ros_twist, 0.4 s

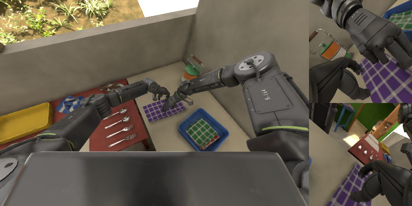R 440 -100 896, 0 0 -100, -34 94 0, 46, tips 12 10 105, 20 68 106, 5 69 105, -8 34 56, -18 33 50. L 530 -65 894, 0 0 -100, -35 94 0, 46, tips 12 -10 104, 20 -68 105, 5 -69 105, -8 -34 56, -18 -33 50. Base. Head 0 60. Camera 122 -1 1535, 50 0 -87, 0 -100 0

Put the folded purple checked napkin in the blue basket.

right_twist: {linear: {x: 0.000, y: 0.002, z: -0.102}, angular: {x: 0.00, y: 0.00, z: 0.00}}
right_gripper: {position: 0.046}
right_thumb: {thumb_x: 0.000, thumb_y: 0.000, thumb_z: 0.000}
right_index: {index_x: 0.000, index_y: 0.000, index_z: 0.000}
right_middle: {middle_x: 0.000, middle_y: 0.000, middle_z: 0.000}
right_ring: {ring_x: 0.000, ring_y: 0.000, ring_z: 0.000}
right_little: {little_x: 0.000, little_y: 0.000, little_z: 0.000}
left_twist: {linear: {x: 0.000, y: -0.001, z: -0.102}, angular: {x: 0.00, y: 0.00, z: 0.00}}
left_gripper: {position: 0.046}
left_thumb: {thumb_x: 0.000, thumb_y: 0.000, thumb_z: 0.000}
left_index: {index_x: 0.000, index_y: 0.000, index_z: 0.000}
left_middle: {middle_x: 0.000, middle_y: 0.000, middle_z: 0.000}
left_ring: {ring_x: 0.000, ring_y: 0.000, ring_z: 0.000}
left_little: {little_x: 0.000, little_y: 0.000, little_z: 0.000}
cmd_vel: {linear: {x: 0.000, y: 0.000}, angular: {z: 0.000}}
head: {pan: 0.00, tilt: 0.00}
